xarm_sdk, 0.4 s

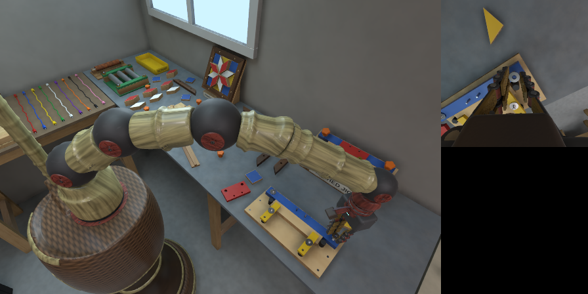R 498 -646 77, 1 0 -100, -57 -82 0, 22. Base. Camera 3 -594 820, 51 48 -71, 68 -74 -1
arm.set_servo_cartesian([498.5, -645.6, 77.2, -179.9, -0.4, -34.7])
arm.set_gripper_position(138)
base.move(0.0, 0.0, 0.0)

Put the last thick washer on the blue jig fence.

arm.set_servo_cartesian([497.6, -645.0, 69.7, -179.8, -0.4, -34.7])
arm.set_gripper_position(77)
base.move(0.1, 0.0, 0.0)
